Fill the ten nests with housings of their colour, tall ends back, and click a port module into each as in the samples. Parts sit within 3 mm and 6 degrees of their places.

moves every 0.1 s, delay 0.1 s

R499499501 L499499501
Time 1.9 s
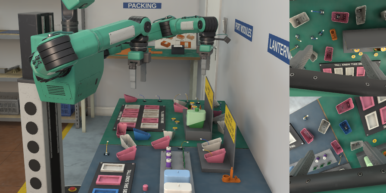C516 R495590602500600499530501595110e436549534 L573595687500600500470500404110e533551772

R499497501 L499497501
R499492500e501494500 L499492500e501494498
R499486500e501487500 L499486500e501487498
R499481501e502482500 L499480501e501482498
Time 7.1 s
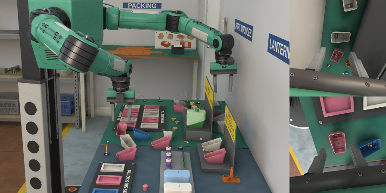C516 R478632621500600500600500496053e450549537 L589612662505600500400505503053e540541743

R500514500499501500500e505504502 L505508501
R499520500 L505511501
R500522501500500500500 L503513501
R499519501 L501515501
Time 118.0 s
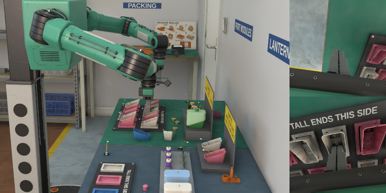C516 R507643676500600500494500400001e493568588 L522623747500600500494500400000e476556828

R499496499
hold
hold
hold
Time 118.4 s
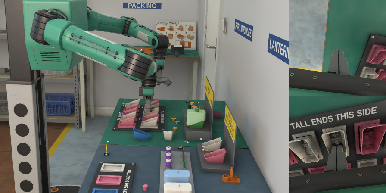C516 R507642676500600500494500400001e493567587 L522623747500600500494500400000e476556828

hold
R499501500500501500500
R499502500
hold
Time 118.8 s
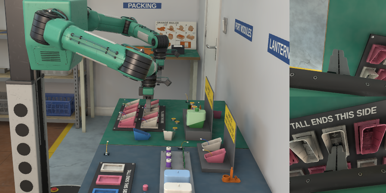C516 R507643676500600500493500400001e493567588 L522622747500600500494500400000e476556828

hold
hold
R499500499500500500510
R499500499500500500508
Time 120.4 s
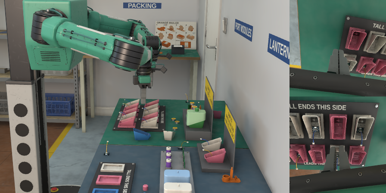C516 R500624656500600500518500402007e486555570 L509621722500600500494500400000e488559815

R478497443500475500500e455487452 L471499446e528513451
R478498444500473500500e451487455 L471500447500500500500e526513447
R478499444499472500500 L472503448e522514445
R478499444499472500500 L472506449e518514444
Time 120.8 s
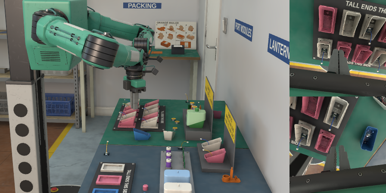C516 R491623634500600501550500414007e466549548 L497621701500600500494500400000e501565794

R479499445500472500500 L475509455e511516450
R479500444500472500500 L480513464e505516459
R478501444499472500500 L485516476
R478502445499474499500 L492515489
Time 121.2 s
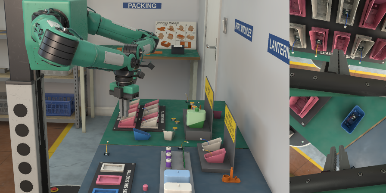C516 R480624606500600501585501447007e437544532 L486626679500600500494500400000e506572772

R479503446499476499500 L497510497
R479505445499478500500 L499505500
R480509450499481500500
R484513459500485500500
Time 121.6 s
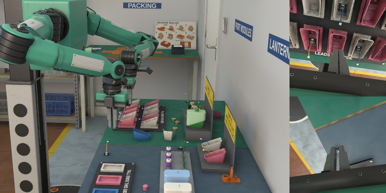C516 R471626581500600500598500479007e406541527 L485630677500600500494500400000e506575768

R489515473500490500500
R494515486499494500500
R498511495499497500500
L499499501
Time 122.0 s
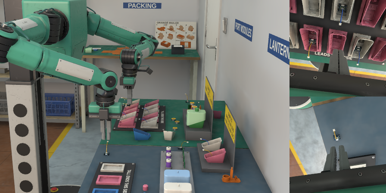C516 R467633571500600500600500493007e394540527 L485630677500600500494500400000e506575768

hold
hold
hold
R499499501
R499499503 L500500502
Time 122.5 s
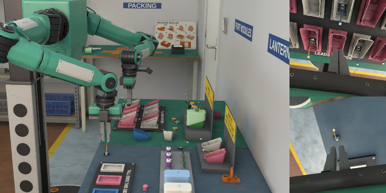C516 R467633571500600500600500493007e395540527 L485630677500600500494500400000e506575768

L499500503
hold
hold
hold
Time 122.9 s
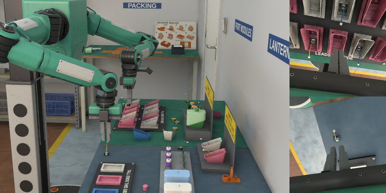C516 R467633571500600500600500493007e395540527 L485630677500600500494500400000e505575769

R499507502500499500513 L499505502
R499516503 L499512503500499499500
R499521503 L499517503
R499522502 L499519502
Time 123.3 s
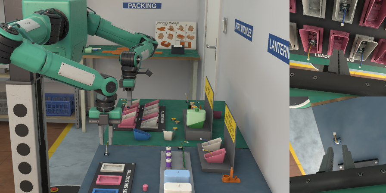C516 R467638572500600500600500494020e397540527 L485634678500600500495500400000e505577769

R499517501 L499517501
R499510500 L499511501500500500500
R499504501 L499505501
hold
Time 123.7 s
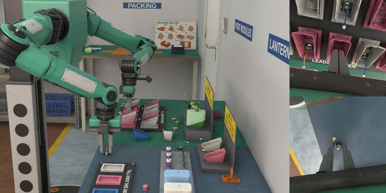C516 R467645572500600500600500494020e402542527 L485640678500600500495500400000e503580770

hold
R499499501500500500480 L499500501
L499502501500499500500
L499503501
L499504500
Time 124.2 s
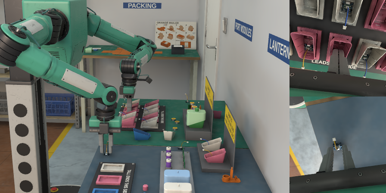C516 R467645572500600500600500494020e402542527 L485641678500600500496500400000e503581770

L499505500
L499507501
L499509501
L500511501
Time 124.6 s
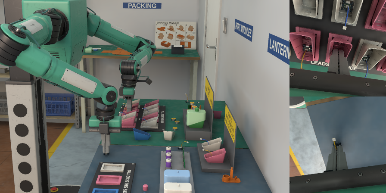C516 R467645572500600500600500494000e402542527 L484643678500600500495500400000e502582769

L500512501
L500511501
L500506501e501500500
L500501501
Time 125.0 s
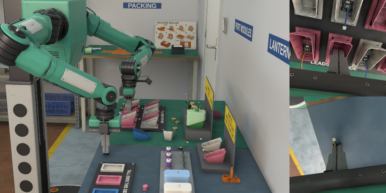C516 R466645572500600500600500494000e402542527 L484643678500600500495500400000e502582769

L500499501
L500497501
hold
hold
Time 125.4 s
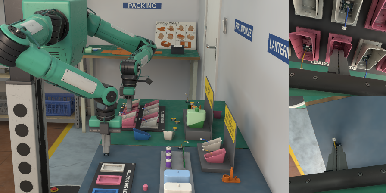C516 R467645572500600500600500494000e402542527 L485642678500600500496500400000e503581769

L499499501
hold
hold
L499501501
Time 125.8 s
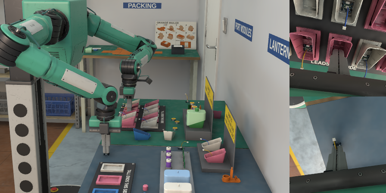C516 R467645572500600500600500494000e402542527 L485642678500600500496500400000e503581769

L499502501
hold
hold
L500500501500500500510
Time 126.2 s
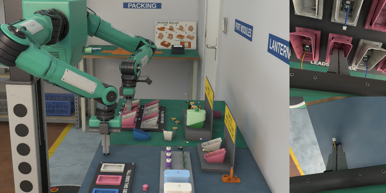C516 R467645572500600500600500494000e402542527 L484643678500600500496500400000e503581769

L500500501500500500508
L499499501
hold
R499497501 L499498501
R499488501 L499489501
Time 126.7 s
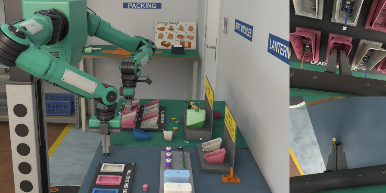C516 R467645572500600500600500494000e402542527 L485643678500600500496500400007e503581769

R500476501 L500479501
R500466501 L502471502500498500500
R500461503500498500500 L506468505500495500500
R504464512500494500500 L518473510500490500500e504484512
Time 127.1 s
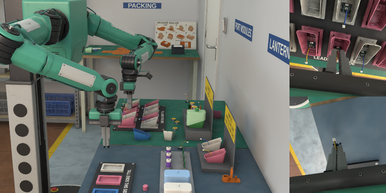C516 R467636572500600500600500494000e397540527 L485635678500600500497500400007e504578770

R510471524500490500500 L529479516500485500500e502483519
R517480538499484500500 L541485521500479500500
R521487548499479500500 L548491525500474500500
R524491554500475501500e569504504 L551494526500471500500
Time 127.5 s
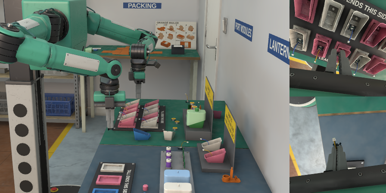C516 R471623582500600500599500510000e403541527 L498625685500600500520500402007e505571778

R524494557500472500500e576499510 L550496526500468499500
R524496557500470500500e577499517 L549498526500466499500
R524498556500468500500 L549498526500466499500
R524499557501467500500 L550498526500466499500
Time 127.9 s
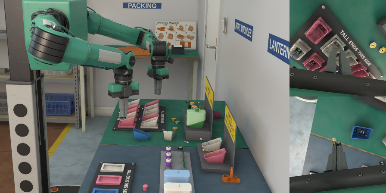C516 R483621606500600499587501550000e435542531 L520623696499600500563501423007e502570788

R524499557501468500500 L549500526500466499500
R525500557501469499500e564502540 L550501526500467499500e500497503
R524502556500469499500e559501544 L550503526500468499500e502497499
R524504556500472500500e553503547 L549505526500470499500e502499496
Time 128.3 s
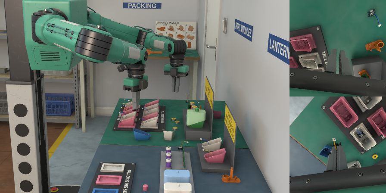C516 R494621631500600500552500586000e465543547 L543624707499600500594501465007e501569791

R523506555501475500500e546504548 L547507525500474499500
R520510547501480499500e535508542 L540512521500480499500
R516513537500485499500 L530516515501486499500
R509514523500490499500 L516516508501491499500
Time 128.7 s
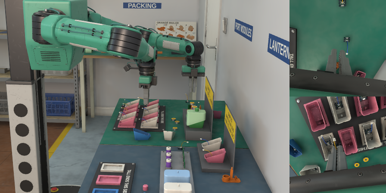C516 R505624654500600500515500599000e485545567 L564627718499600499600501505007e502569788

R504513510501495500500 L506513503500495499500
R501508503501498500500 L501508500500498499500
hold
hold
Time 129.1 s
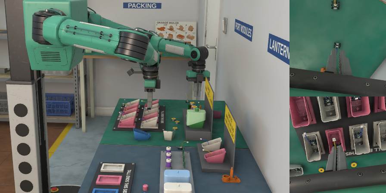C516 R508630661499600500505500600000e490549574 L569633721500600500599500515007e502571786

hold
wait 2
R498500498 L499499498
hold
hold
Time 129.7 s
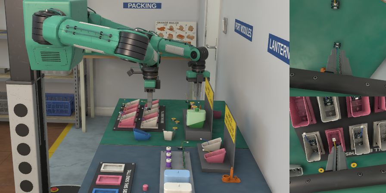C516 R508630660500600500505500600000e490549574 L569634720500600500599500514007e502571786

hold
R499504497 L498506501500499500513
R498510495500501499500 L498515501
R498518497 L498521500
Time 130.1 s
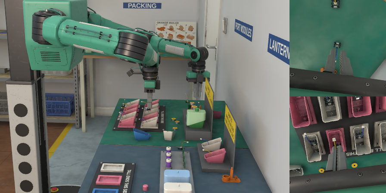C516 R508631660500600500505500600000e489549573 L569635720500600500599500515020e502572786

R500522499 L499521500
R500519500 L499517500
R499512500 L499510500
R498505500 L498504500
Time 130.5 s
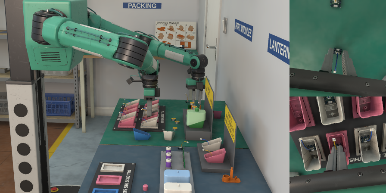C516 R508640659500600500506500600000e489554574 L569644720500600500599500515020e501576784

hold
hold
hold
hold
R499500500 L499499500500500500480
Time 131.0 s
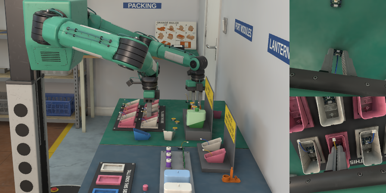C516 R508641659500600500506500600000e489555574 L569645720500600500599500515020e501577784

R499502501
R499503501
R499504500
R499506500
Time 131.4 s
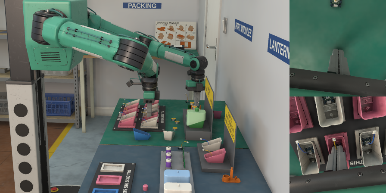C516 R508642659500600500506500600000e489556574 L569645720500600500599500515000e501577784

R499507500
R499509500500500501500
R499512500
R499513499
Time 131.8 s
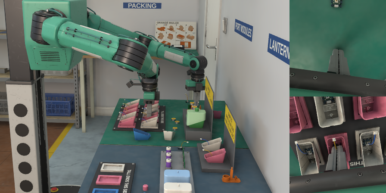C516 R508643659500600500506500600000e489556575 L569645720500600500599500515000e501577783

R499511499
R499506499
R499501499
R499498500
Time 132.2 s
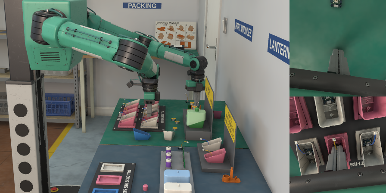C516 R508643659499600500506500600000e489556575 L569645720500600500599500515000e501577783

R499497500
R499497500
hold
hold
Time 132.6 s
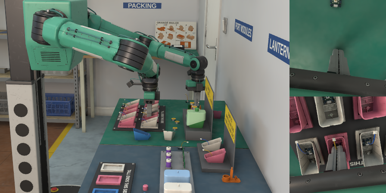C516 R508643659499600500506500600000e489556575 L569645720500600500599500515000e501577784

hold
R500500500
R500501500
hold
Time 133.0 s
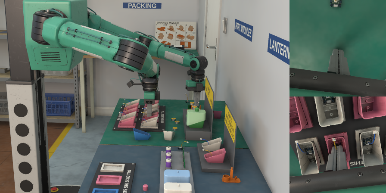C516 R508643659500600500506500600000e489556575 L569645720500600500599500515000e501577784

hold
hold
R499500500500500499510
R499500500500500499508
R499499500500500500500
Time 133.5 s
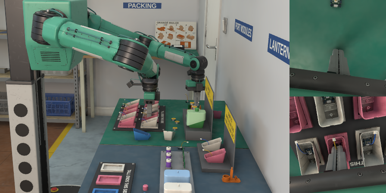C516 R508643659500600500506500600004e489556575 L569645720500600500599500515000e501577784

hold
hold
hold
R499494500 L499493500
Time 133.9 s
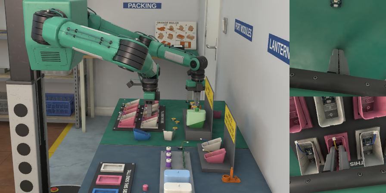C516 R508643659500600500506500600007e489556575 L569645720500600500599500515000e501577784

R499485500 L499484500e503492500
R500476499500501500500 L499473500e504486503
R500470497 L499464500e505484503
R503470489500503500500 L496462498500504500500e504485504
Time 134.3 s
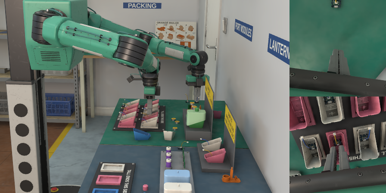C516 R508635659500600500507500600007e489553574 L569637720500600500599500515000e502573785

R508474477500506500500 L489466495500510500500e503486505
R512480465500509500500 L478473490500518500500
R516486455500512500500e478489472 L467480485500526500500
R519492449500515500500e474490469 L459487482500532501500
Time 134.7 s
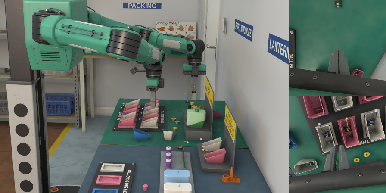C516 R512625647500600500518500598007e483546565 L562623717500600500600500494000e502567789

R520495446500517500500 L456492480500536501500
R520497446500517500500 L456496480500539500500
R521498445499518500500 L455498479500541501500
R521500446499518500500 L455500480500541501500
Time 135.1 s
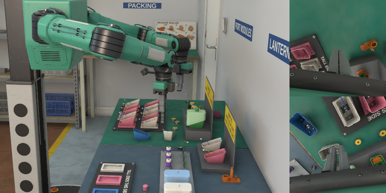C516 R522623623500600501542500591007e471543552 L543620708501600500581499441000e501566792

R521502447500518500500 L456501480500541501500e503499495
R520504447500517500500e485499489 L455503480500540501500e504499493
R519506449499515499500 L455505480500537501500e504502490
R517510454499512499500 L458509482500532501500e503505489
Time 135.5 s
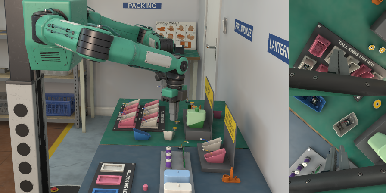C516 R531625599499600501565500576007e462543545 L523621699500600500531500405000e502566790

R513515465500509500500 L466514485499525500500
R509516477499506500500 L477516490499517500500
R504515490499503500500 L487515496500510501500
R501509497500502499500 L494511499500505501500
